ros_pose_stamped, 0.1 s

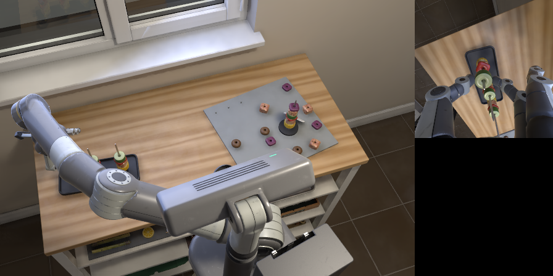R 657 402 1016, 4 -3 -100, 83 -56 5, 34, tips 0 -31 176, 30 103 173, 0 27 178, -30 107 171. Base. Camera -228 314 2266, 48 -26 -84, -48 -88 0
pose: {position: {x: 0.6575, y: 0.4016, z: 1.0161}, orientation: {x: 0.884, y: 0.467, z: 0.011, w: 0.023}}
gripper: {position: 0.0341}
thumb: {thumb_x: 0.0000, thumb_y: -0.0306, thumb_z: 0.1757}
index: {index_x: 0.0303, index_y: 0.1032, index_z: 0.1732}
middle: {middle_x: 0.0000, middle_y: 0.0268, middle_z: 0.1779}
ring: {ring_x: -0.0303, ring_y: 0.1075, ring_z: 0.1707}
base: {forward: 0.0000, left: 0.0000, turn_left: 0.000}

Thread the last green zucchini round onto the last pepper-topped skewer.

pose: {position: {x: 0.6576, y: 0.4018, z: 0.9838}, orientation: {x: 0.884, y: 0.467, z: 0.013, w: 0.023}}
gripper: {position: 0.0196}
thumb: {thumb_x: 0.0000, thumb_y: -0.0246, thumb_z: 0.1737}
index: {index_x: 0.0303, index_y: 0.1072, index_z: 0.1712}
middle: {middle_x: 0.0000, middle_y: 0.0188, middle_z: 0.1759}
ring: {ring_x: -0.0303, ring_y: 0.1085, ring_z: 0.1707}
base: {forward: 0.0000, left: 0.0001, turn_left: 0.000}
